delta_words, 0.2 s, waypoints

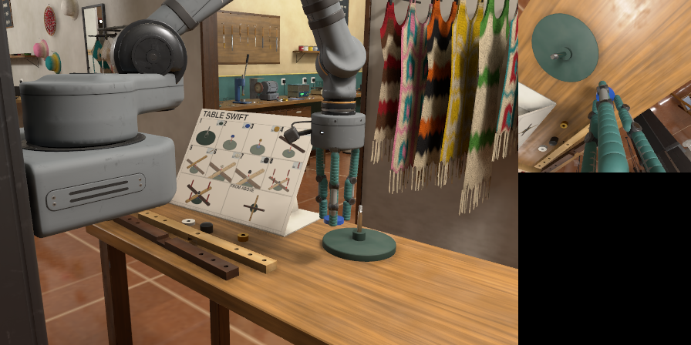R 147 292 842, 0 100 -1, 72 0 -69, 36. Base. Camera 400, 0 24 97, 100 1 0

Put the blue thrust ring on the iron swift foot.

R right 31 up 11 away 38 tipaway 0 close 9 B500500500
